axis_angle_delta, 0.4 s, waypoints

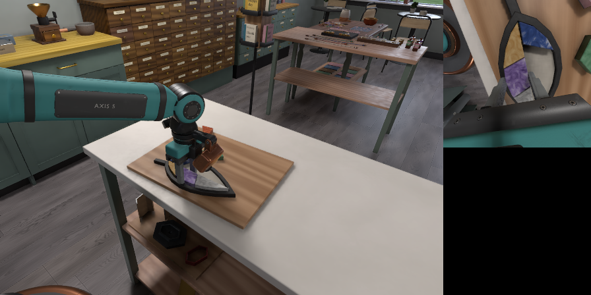R 592 -139 903, -1 0 -100, 99 12 -1, 46. Camera 168 -626 1427, 63 54 -56, 66 -75 2

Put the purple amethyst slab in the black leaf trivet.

position: 0.3 0.1 1.0; rotation: 0.07 -0.56 0.83 1.2; gripper: 5.9
